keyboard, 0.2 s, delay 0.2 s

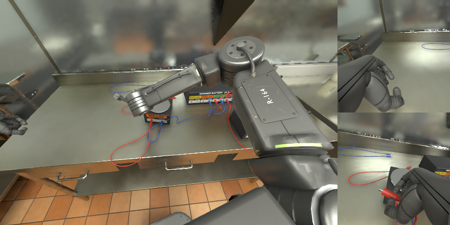R -138 398 411, -42 89 17, 38 0 93, 3, tips 15 27 90, 15 49 92, 5 37 55, -8 36 48, -18 35 44. L -512 351 273, 41 84 36, 64 2 -77, 10, tips 15 -24 90, 14 -56 92, 5 -36 62, -9 -34 55, -18 -33 50. Base. Head -20 45. Camera 559, 0 71 71, 100 0 0

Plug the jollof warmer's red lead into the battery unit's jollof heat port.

R> d51 w24 e9 x2 thumb 0 2 0 index 0 -1 0 middle 0 0 -1
